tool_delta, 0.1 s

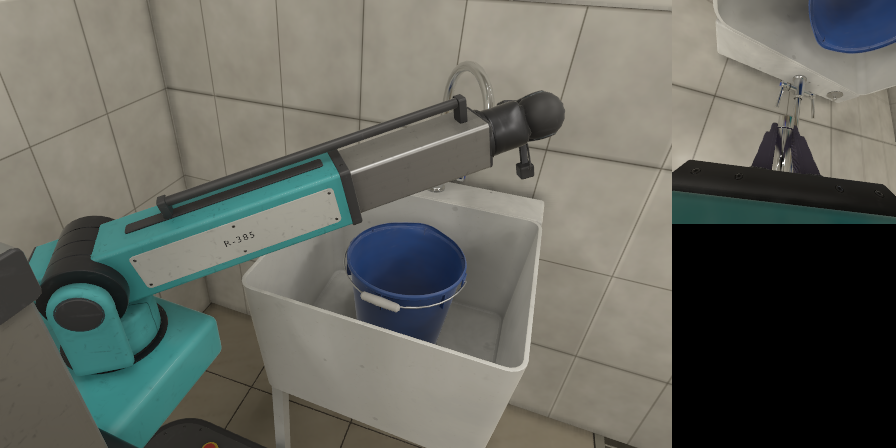R 317 397 918, -1 50 87, -100 0 -1, 23. Camera 1483, 0 57 82, 100 0 0

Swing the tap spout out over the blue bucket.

R502539497504500502494
